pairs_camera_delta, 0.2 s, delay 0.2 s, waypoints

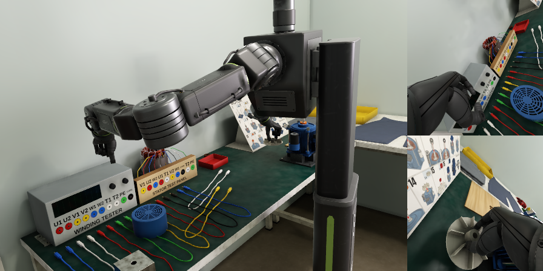R 354 21 1694, 8 95 29, 87 -21 45, 12, tips 12 22 105, 13 55 106, 6 37 56, -8 34 50, -18 34 45. L -282 82 1031, 8 95 29, 35 25 -90, 10, tips 14 -23 90, 15 -56 92, 6 -36 63, -9 -34 55, -18 -33 50. Base. Camera 627, -8 -95 -29

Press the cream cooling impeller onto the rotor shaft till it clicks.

R: position x=+33 y=-107 z=-20 rotation rx=-1.0 ry=+10.3 rz=+3.3 grip=-12 thumb thumb_x=+2 thumb_y=+21 thumb_z=-7 index index_x=+3 index_y=-20 index_z=-7 middle middle_x=+0 middle_y=+1 middle_z=-3 ring ring_x=+0 ring_y=+1 ring_z=-2 little little_x=+0 little_y=+1 little_z=-3 | L: position x=+0 y=+0 z=+0 rotation rx=+0.3 ry=+0.4 rz=+0.2 grip=-1 thumb thumb_x=+0 thumb_y=+0 thumb_z=+0 index index_x=+0 index_y=+1 index_z=+0 middle middle_x=-1 middle_y=+0 middle_z=+0 ring ring_x=+0 ring_y=+0 ring_z=+0 little little_x=+0 little_y=+0 little_z=-1 | base forward=+0 left=+0 turn_left=+0.0
